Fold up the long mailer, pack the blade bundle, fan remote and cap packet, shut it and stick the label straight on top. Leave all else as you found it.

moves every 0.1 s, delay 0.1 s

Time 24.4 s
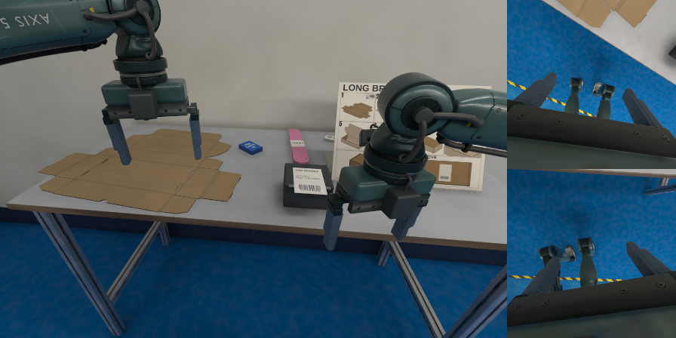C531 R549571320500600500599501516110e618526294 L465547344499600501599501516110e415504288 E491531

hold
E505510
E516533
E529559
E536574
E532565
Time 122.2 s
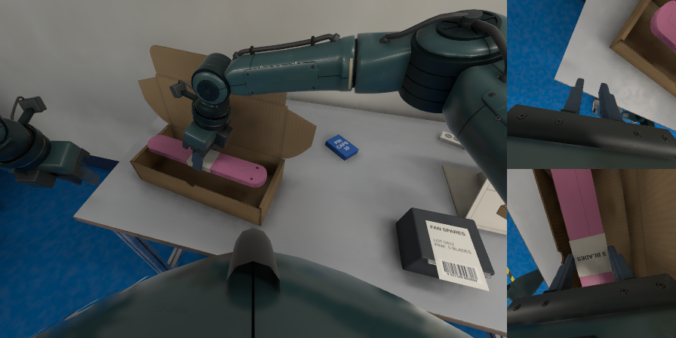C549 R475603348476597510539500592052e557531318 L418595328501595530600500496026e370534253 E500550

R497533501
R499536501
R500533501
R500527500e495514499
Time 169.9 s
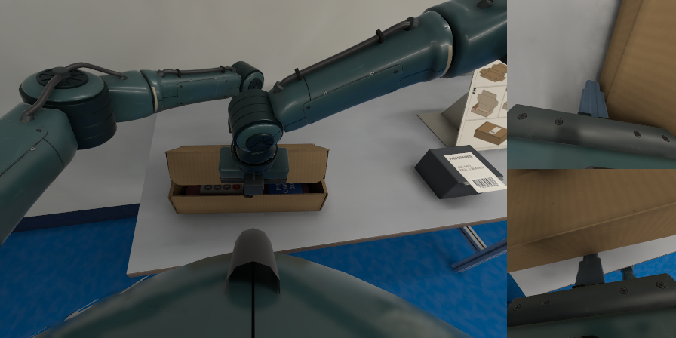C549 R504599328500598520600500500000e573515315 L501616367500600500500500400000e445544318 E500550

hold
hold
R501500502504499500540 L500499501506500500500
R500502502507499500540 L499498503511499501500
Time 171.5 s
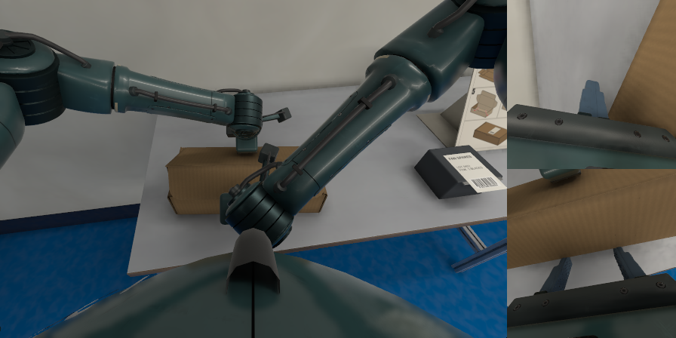C549 R505601317498582558600501503070e561513316 L500606374499577563503563423000e435533318 E500550

R541483496494501499500e547479489 L498514502522500502500e506514501
R543484500494503499500e552481486 L496514501522502502500
R529488504 L495516497517503502500
R513494507500504500500
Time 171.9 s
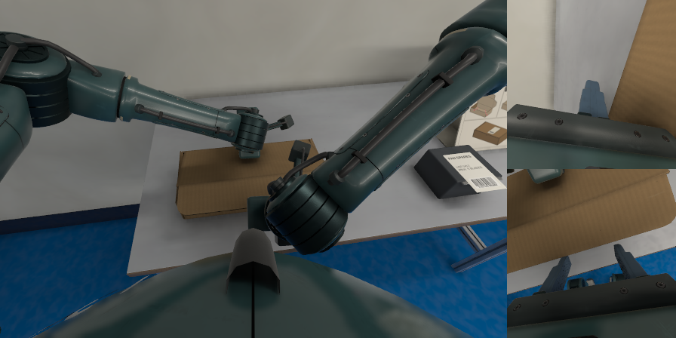C549 R519596312497587549600500504071e578507312 L501606375497563578503578437000e437536318 E500550

hold
L496508500
hold
hold
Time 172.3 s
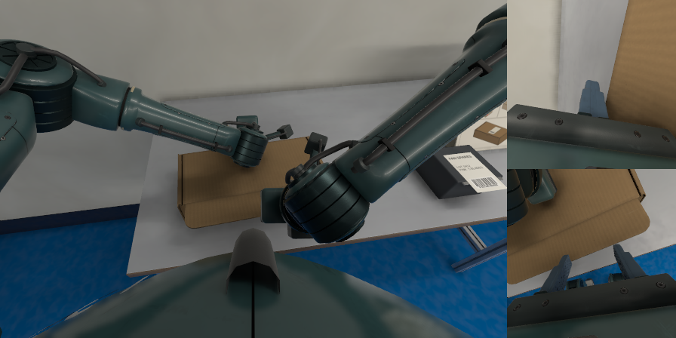C549 R520595313498587550600501502070e579507311 L501606375497559580503580441000e437536318 E500550

hold
hold
hold
R497502500496497499460 L495511499500499501500
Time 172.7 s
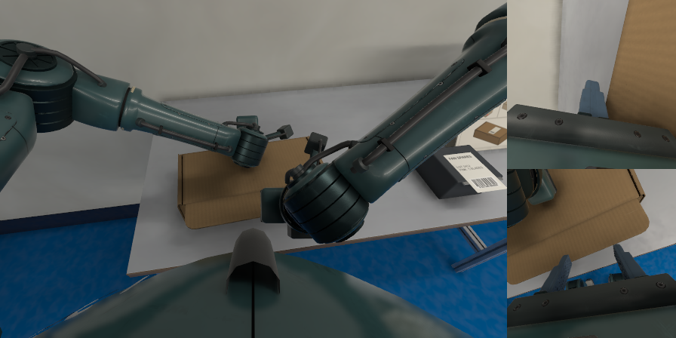C549 R520595313499587550600500502070e579507311 L501606375497559581503581441000e437536318 E500550

R493503500493495499460 L494512499497497500500
R491502501491495499460 L494512500495496500500
R491502501491495499460 L494511500494495500500
R492502500491495499460 L494509500494495500500
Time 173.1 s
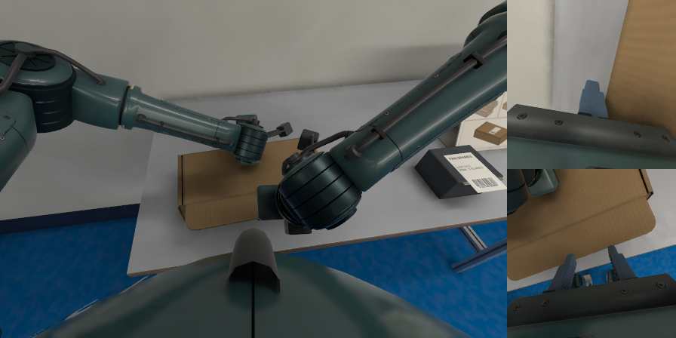C549 R518596313497591541600499508045e580507311 L499608374494567574506574434000e437536318 E500550

R492503499492495499460 L495507501494495499500
R492503500492495499500 L496506501494494499500
R493504500492495499500 L496505500494495499500
R494510499492496499500e497505503 L498504499495496500500
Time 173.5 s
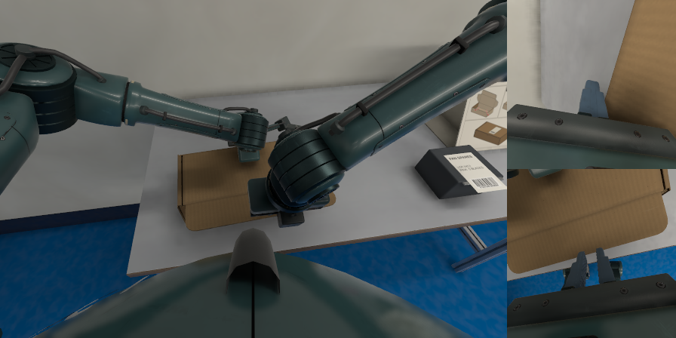C549 R514597313496595530599499515009e580508311 L498611374489574566512567427000e438537318 E500550

R495517499493497499500 L498503499496497500500
R497525500495498500500 L500502500497498499500
R499530502497499500500
R499533504
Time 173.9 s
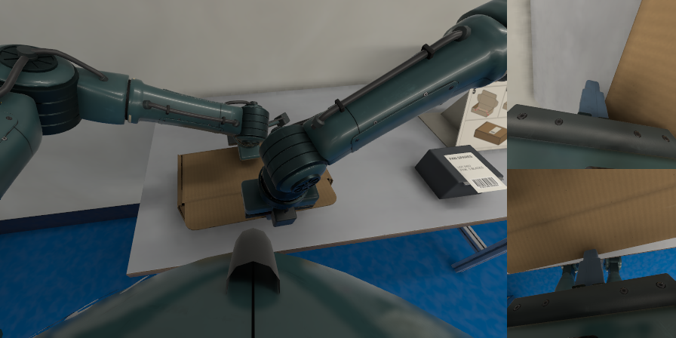C549 R513605313496598521598500519000e578514314 L497611373488578561515562423000e438538318 E500550

R499532506 L500500500
R498531508e491520506
R498529509e491518505
R498519509
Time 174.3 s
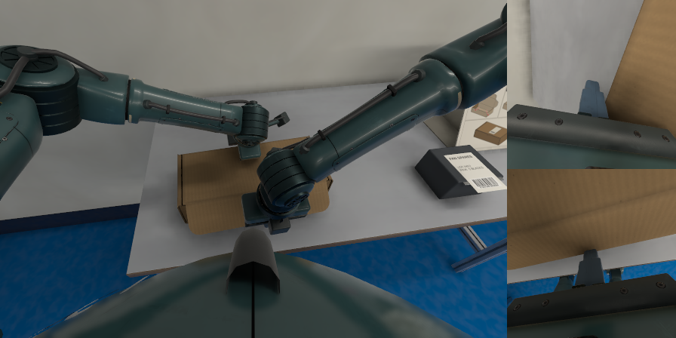C549 R512617316496598521598500519000e575522316 L497611373488578561515562423000e438537318 E500550

R499507508 L500502500497500500500
R499491508 L500504498491500499500
R499482509 L501505496486500497500e499500500
R498477509 L501506494483500496500
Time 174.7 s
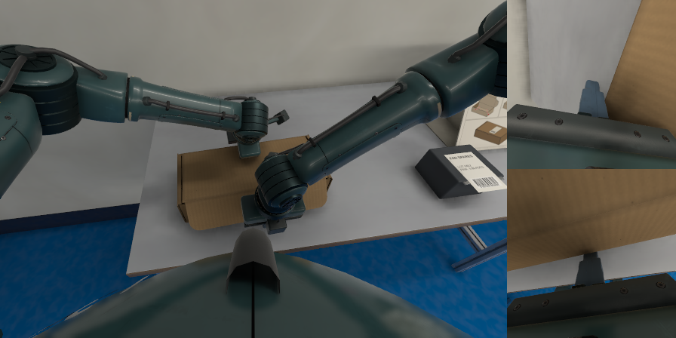C549 R512618317497598520598499520000e575521316 L497612373488583555516556419000e438537318 E500550

R498478509 L502506493482500496500
R498478508 L502506493482500496500
R499477508 L502505492482500496500
R499477508e504484495 L502505492482501496500
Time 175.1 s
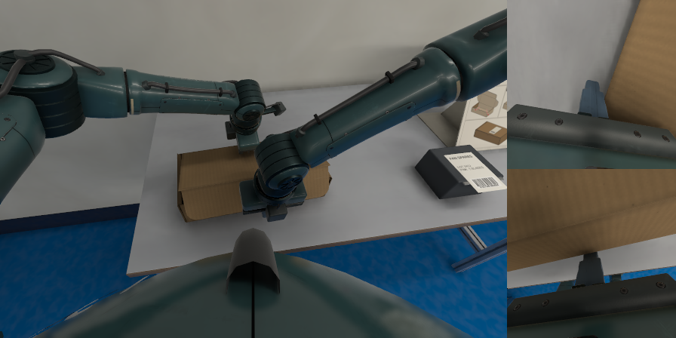C549 R511610320496598520598500520000e577516314 L497614371493594532519533408000e438540318 E500550

R499477509e504485495 L502504492482501496500
R498479512e503488495 L503504492484501497500
R497482516e503492496 L503503492486500497500
R495488522e500496499 L502503494489500498500
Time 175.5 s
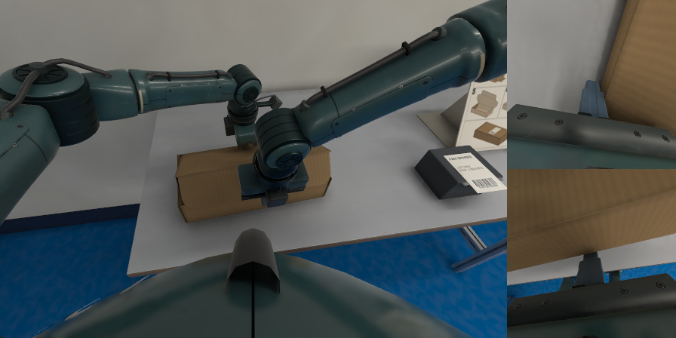C549 R511602323496598520598500520000e579511313 L498615369498600509520509402000e441543318 E500550

R495493526e498500501 L502502495492501498500
R496497519
hold
hold
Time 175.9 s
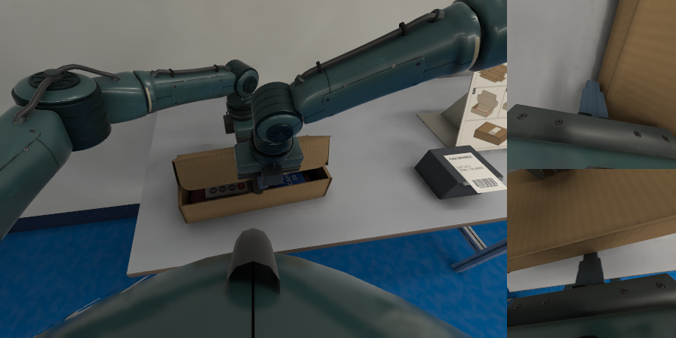C549 R510600330497598520598500519000e578512313 L498616367500600500520500402000e443545318 E500550

hold
R499498504499500500540 L500501499500499501500
R499498506497499500540 L499501500501498501500
R498498507496498500540 L498501500
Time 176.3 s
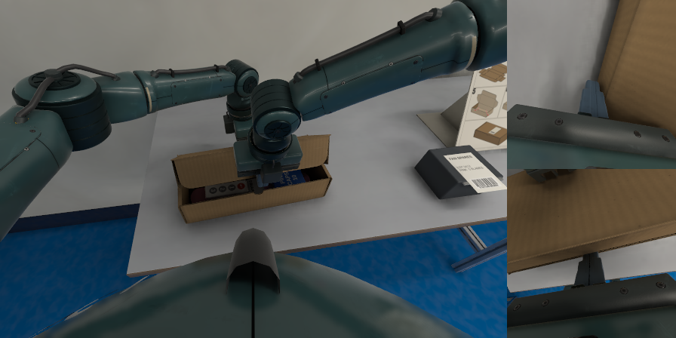C549 R509599331497598518598500520009e578512313 L498616368499600500521500402000e443545318 E500550

R498498506496498500540 L499500500501499500500
R498498504498499499540 L499500501502499501500
R499498503501500500540 L499500501504499501500
R499499501502500500540 L500501501506500501500
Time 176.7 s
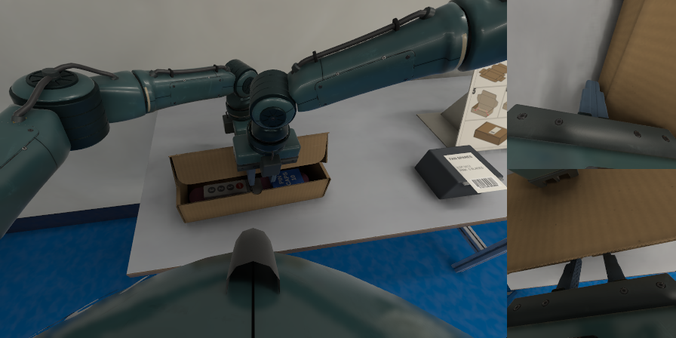C549 R509600332497599514598500522045e578514314 L497615368499600503522503403000e442544318 E500550

R500499501502500500540 L500501501506500501500
R500498501502500501540 L500502501506500501500
R500498502502500501538 L500502501506500501500
R500498502 L500503501506500502500
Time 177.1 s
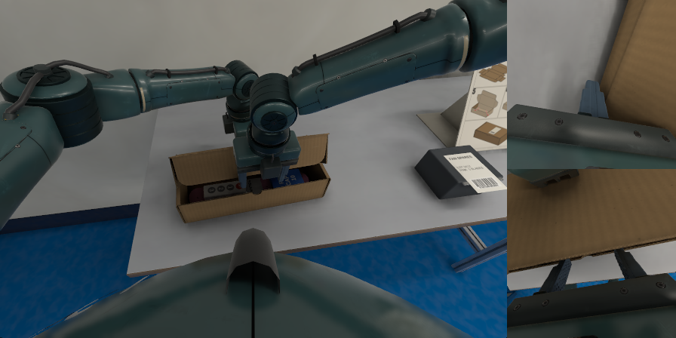C549 R509600332497599516598500522081e578513313 L497615369498600509522510403000e440543318 E500550

R499498502502500500500 L500503501506500502500
R499498501503500501500 L500503501507500502500
L500503501507500501500
L500504500505500501500
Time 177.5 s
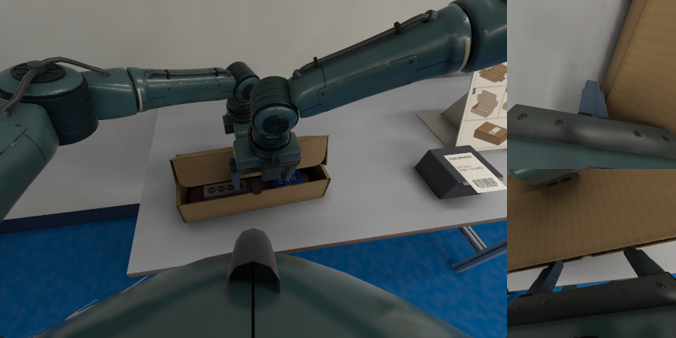C549 R509600332496598518598500522100e578513313 L497614370496599516522516404000e439542318 E500550

hold
hold
R499497502501501500460 L500505499504500501500e498498500
R498496502501501500460 L499505500505500501500e497497500
R498496502501501500460 L498505500506501502500e497496500
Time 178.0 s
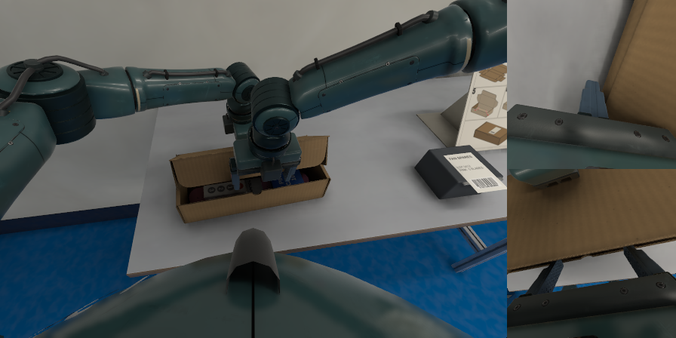C549 R509600332497598518598500522093e578513313 L497613370496598517522518404000e439540318 E500550

R498496503501501501460 L497505500506501502500
R499496503501501501460 L498505500506501502500
R500496503501501500460 L498505500506501501500
R500497502502501500460 L498505501507501501500
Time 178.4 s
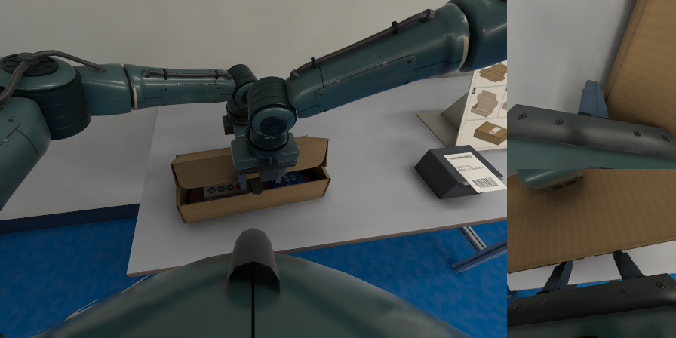C549 R508599332496598518598500522056e577513313 L496613370495597522521522405000e438540318 E500550

R500498501502501501465 L498503502506500501500
L499501502506500501500
L499501501505500501500
L500502501505500501500
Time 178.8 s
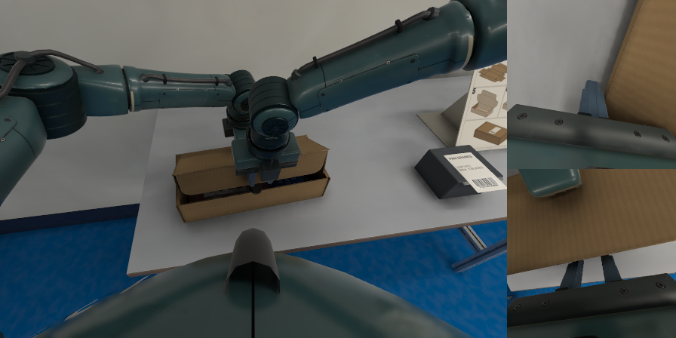C549 R508599331496598519598500521020e578512313 L496614371494596528521529407000e437539318 E500550

R499498502 L500502501505500501500
L500502501
hold
hold
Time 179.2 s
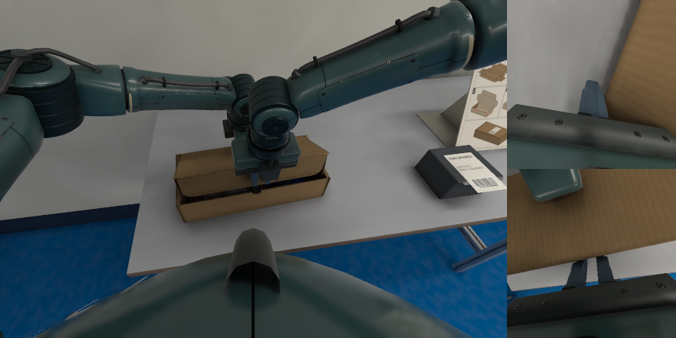C549 R508599331496598519598500521016e578512313 L496613371493594532521533408000e437538318 E500550

R501501499507500501500 L499502502505500502500
R502503495512500502500 L498501503509500502500
R502504492515500503500 L498500504511500503500
R502503492515500504500e498495499 L498500504512500503500
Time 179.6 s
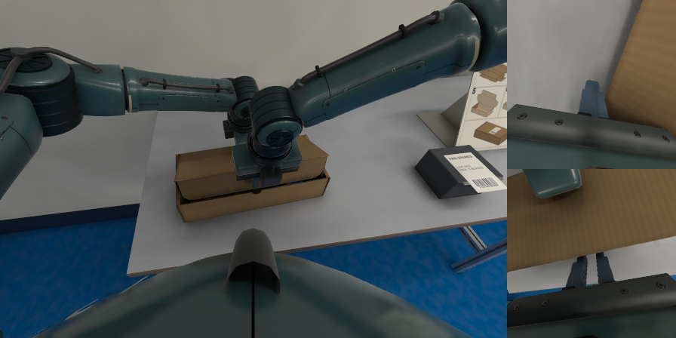C549 R509600330495596529598499521016e577511313 L496613372491592538520539410000e437538318 E500550

R502502490514500503500e496496500 L498499504514500503500
R503501486513500503500e494499501 L498498505516500504500
R505500482512500503500e494500501 L498497505518500505500
R509497480510500503500e497501500 L498496505520500505500
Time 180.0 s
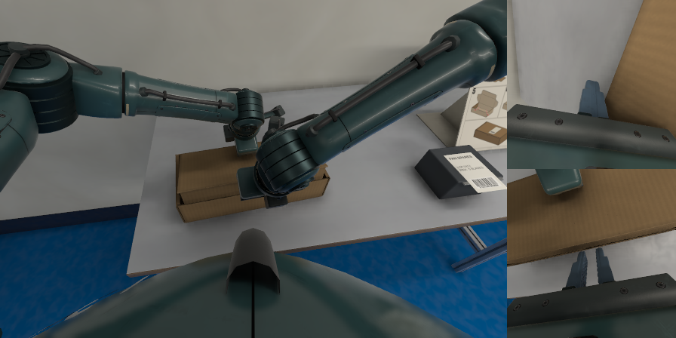C549 R510601325490587547598500521016e575510313 L495612374487582555518557419000e438536318 E500550

R520493486 L498496505519500504500
R531490494500500500500 L498496504517500504500
R537489499496500499500 L498497504516500504500
R535490500495500498500e540485478 L498498504515500504500
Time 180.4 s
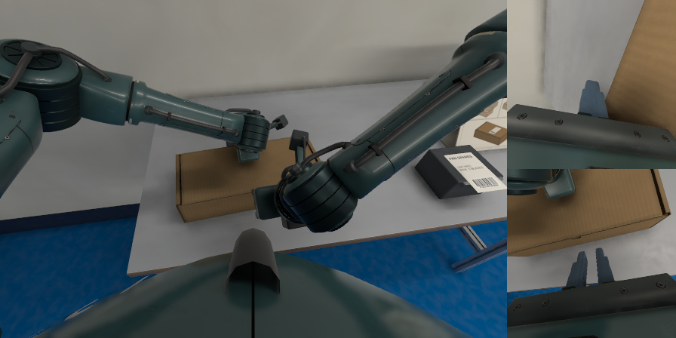C549 R519597320489585552598500521016e587507309 L495609375483566573515575435000e440536318 E500550

R522494501 L499502503511500503500
hold
L499508502
hold
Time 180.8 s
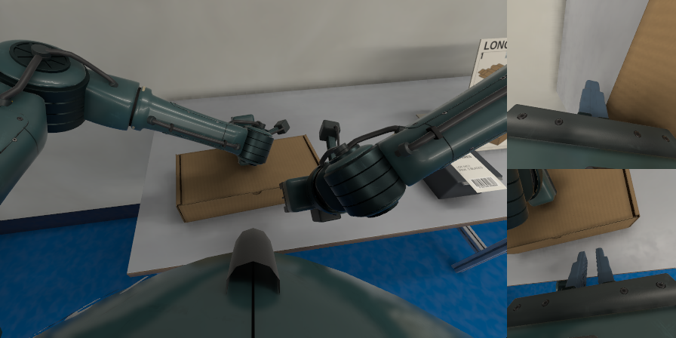C549 R527595320490586549598500521016e593505305 L495607376482559579513581442000e441536319 E500550

hold
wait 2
R500501502
hold
hold
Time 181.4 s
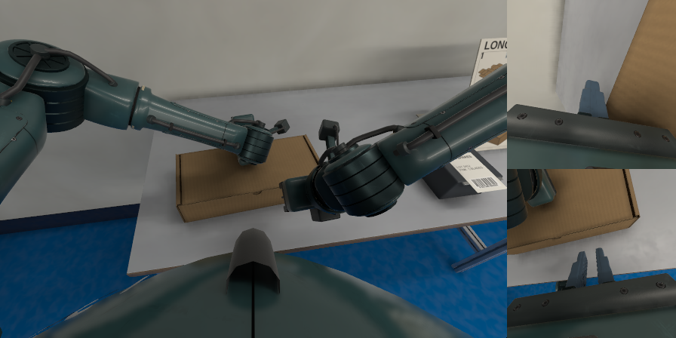C549 R527595320490586549598499521016e593505305 L495607376482559578513580442000e441536319 E500550

hold
R514497510495500499500e525504488 L499501502502501501500
R527494519490500498500e545511478 L499494501499501500500e499492500
R534491523487500498500e549510472 L499488501498500500500
R533491522487500498500e538513476 L500483501497500499500
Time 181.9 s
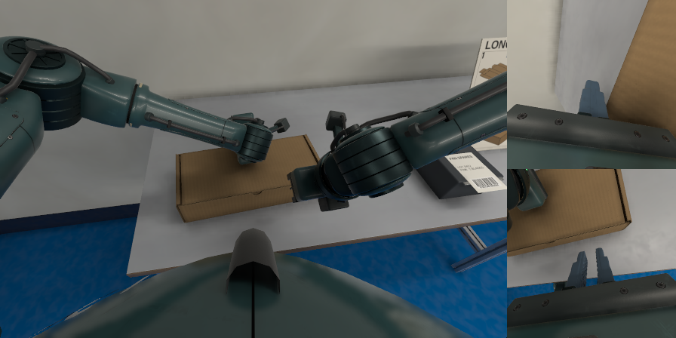C549 R534594324492591541598499521016e606508297 L495605375483562577513579440000e439533318 E500550

R532491522488500498500e531513479 L500483500496500499500
R531493520488499498500 L497484499494500498528
R520495512492499499500 L479488492490500497500
R507497505 L458492485486499496500
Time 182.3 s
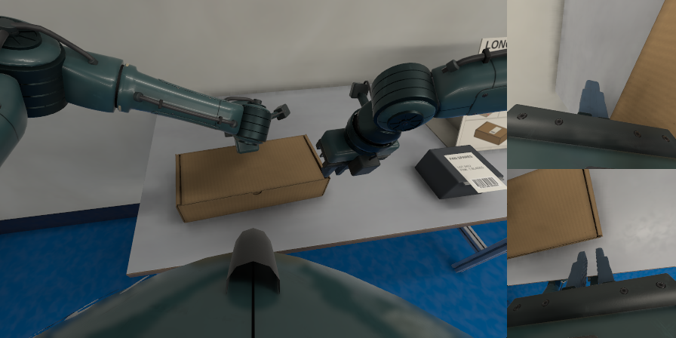C549 R547591333494597524598501521016e615512291 L494599375484568572515573434002e433528317 E500550

L446495480485498496500e446486484
L446496479484498495500e446487479
L446495479484498495500e448488475
L446494479484497495500
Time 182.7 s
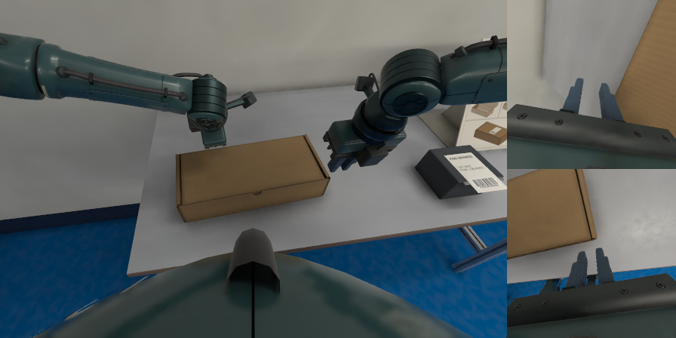C549 R548590333494597523598501522016e616512291 L472596367487583555521556420028e411523309 E500550

L445495479484497496500
L446495479484498496500
R500501500 L445494479484498495500
L446494479483498495500
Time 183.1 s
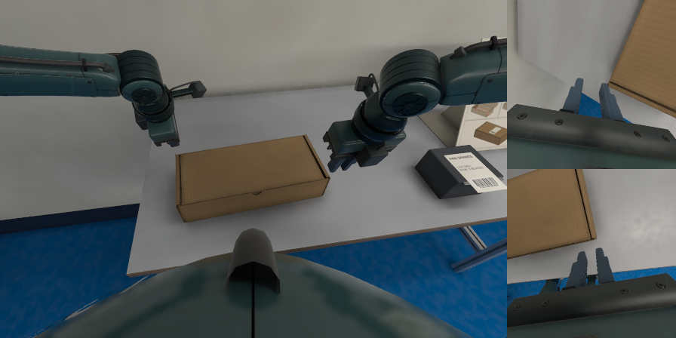C549 R548590333494597523598501522016e616512291 L450594358491594534526535410028e393523295 E500550

L446494479483498496500e472501469
L446494479484498496500e477501471
L446494479484497496500e480503473
L450494480485498496500e485503478
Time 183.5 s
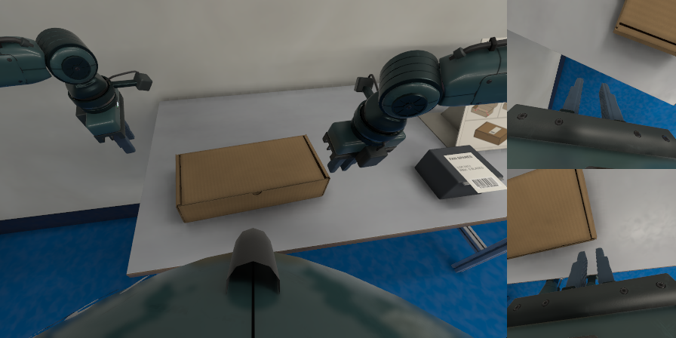C549 R548590333494597523598501522016e616512291 L427591349497599511531512406028e382524283 E500550

L468496487490499497500e492502488
Le497503496
L499500500
hold
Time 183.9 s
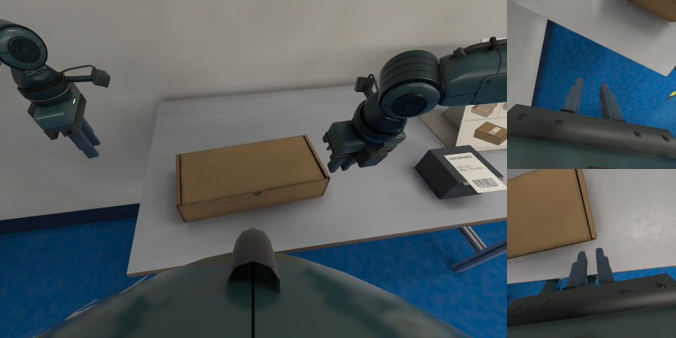C549 R548591333494597523598501522016e616512291 L416590345501600499533499405028e380525279 E500550

hold
hold
hold
R500500499500500499500
hold
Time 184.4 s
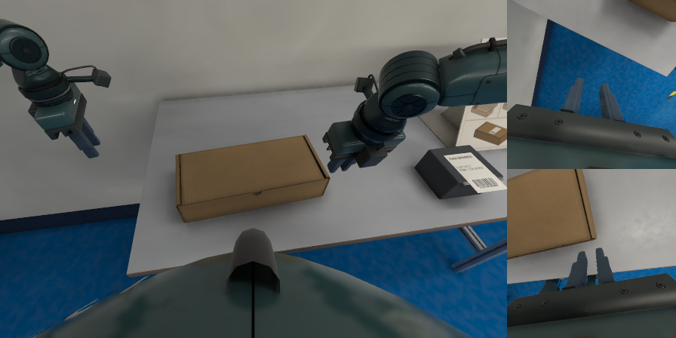C549 R548591333494597523598501522016e615512291 L416590345500600499533499405028e380525279 E500550

hold
hold
B496499497
B483497487
B467494474
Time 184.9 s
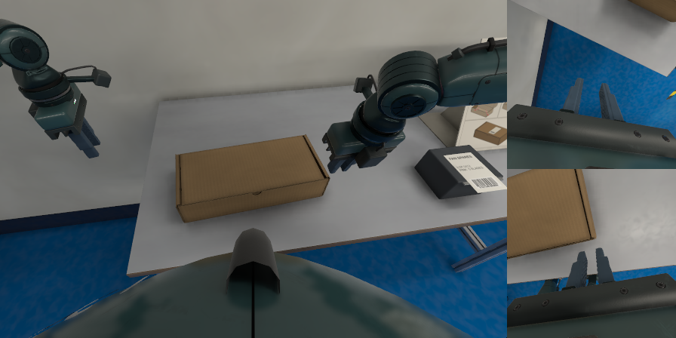C550 R548591333495597523598500522016e616512288 L416590345500600499533499405028e381525278 E500550

B456492466
B455492465
B464494472
B480497484
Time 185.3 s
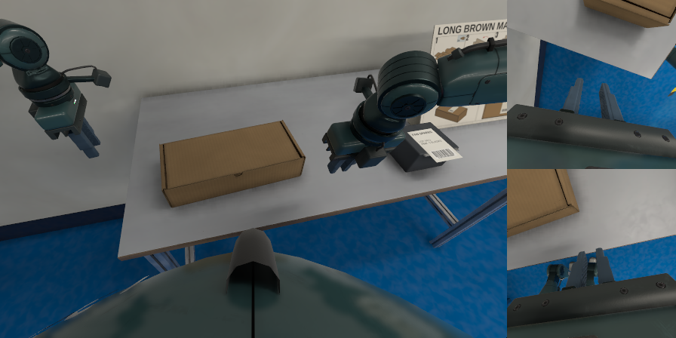C549 R548590333494597523598500522016e616512289 L416590345500600500533500405028e380525279 E500550

hold
hold
hold
hold
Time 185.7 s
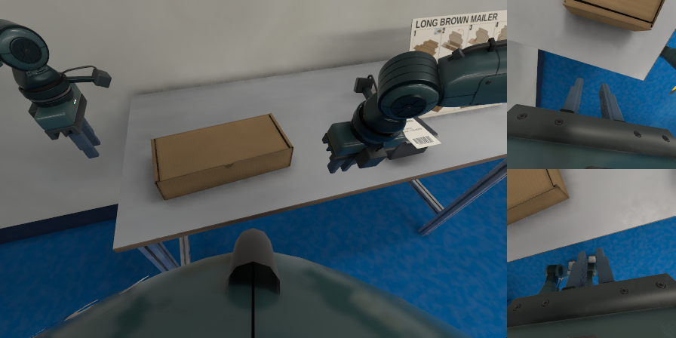C550 R548591333495597523598500522016e615512291 L416590345500600499533499405028e380525279 E500550

hold
hold
R521502507506490493514
R542503514511480486500e522514480
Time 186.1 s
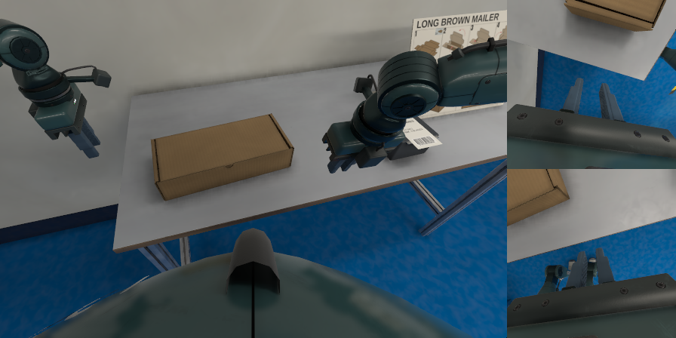C549 R548591333495597524597499523016e617512290 L416590345500600499533499405028e380525279 E500550

R552504518514475483500e529524473
R551505519514475483500e530529469
R551504519514475482500e528528465
R551503519515475482500e524526461
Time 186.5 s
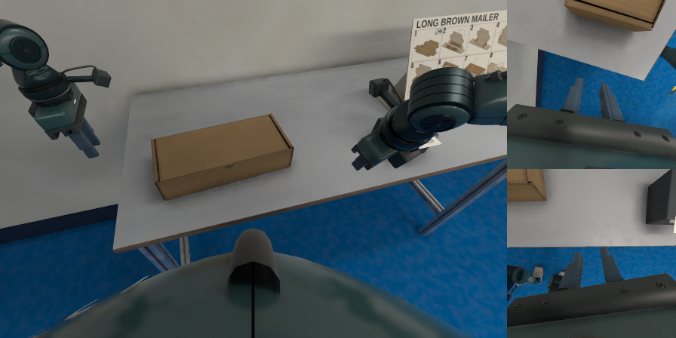C549 R570593340506591542580471552030e629523277 L416590345500600500533499405028e380525279 E500550

R550502519515475482500e522525458
R549502518515475482500e519525455
R549502518515476482500e515522456
R549502518514476482500e511519458
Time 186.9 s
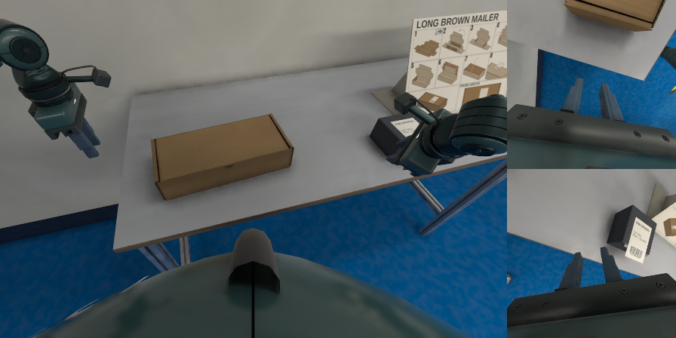C549 R591594347509578562547442566030e636533259 L416590345500600500533499405028e380525279 E500550

R549501518514475482500
R548502517515475482500
R547502517515475482500
R544502516513477484500
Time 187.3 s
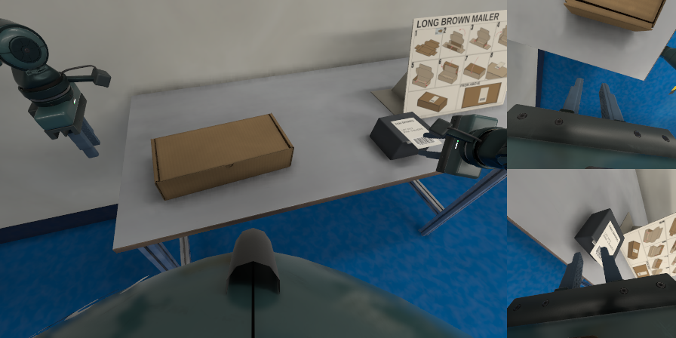C549 R611595354502563578506422563030e639538245 L416590345500600500533499405028e380525279 E500550

R529500510509485490500
hold
R500499501501499499500
hold
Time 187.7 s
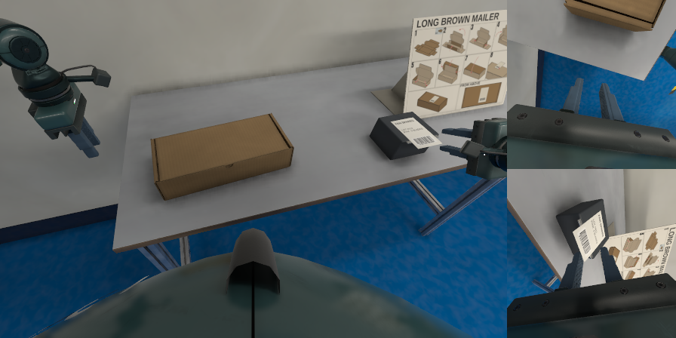C549 R621595357495555583485417554030e639538243 L416590345500600500533499405028e380525279 E500550

hold
R501501501503501500500
R500503501505501501500
R500506500506500502500
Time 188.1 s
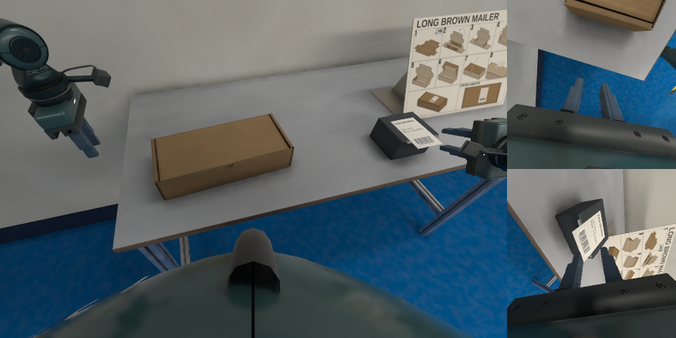C549 R621596358496553585485416552030e639538244 L416590345500600500533499405028e380525279 E500550

R501506500506500502500
R501506500505500502500
R501506500505501502500
R500506500506501502500
